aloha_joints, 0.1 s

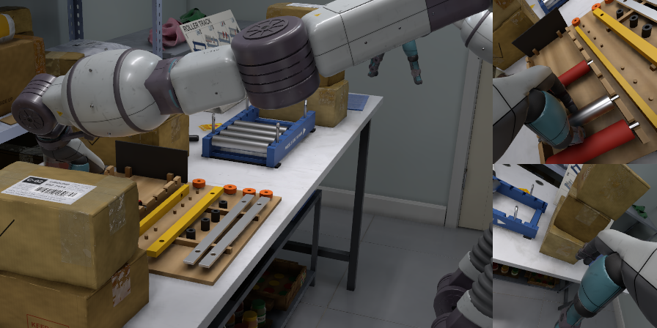R joints -19 22 52 137 44 -81 5, 304 -562 167, 0 0 -100, 94 -34 0, 119, tips 21 -14 152, 30 130 154, 6 130 155. L joints 81 38 -73 47 100 -75 -91, 806 388 38, 1 21 -98, 4 98 21, 16, tips 21 -33 154, 23 -83 155, 9 -54 93. Torso joints 516. Base. Camera 146 1513 617, 26 -90 -34, -96 -29 3
[1.414, 0.664, -1.274, 0.825, 1.754, -1.308, -1.589, 0.13, 0.021, -0.033, 0.154, 0.023, -0.083, 0.155, 0.009, -0.054, 0.093, -0.328, 0.389, 0.909, 2.400, 0.769, -1.407, 0.092, 1.00, 0.021, -0.014, 0.152, 0.030, 0.130, 0.154, 0.006, 0.130, 0.155, 0.516, 0.000, 0.000, 0.000]

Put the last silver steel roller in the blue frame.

[1.414, 0.664, -1.274, 0.825, 1.754, -1.308, -1.589, 0.00, 0.021, -0.036, 0.154, 0.023, -0.077, 0.155, 0.009, -0.054, 0.093, -0.328, 0.389, 0.909, 2.400, 0.769, -1.407, 0.092, 1.00, 0.021, -0.014, 0.152, 0.030, 0.130, 0.154, 0.006, 0.130, 0.155, 0.516, 0.000, 0.000, 0.000]
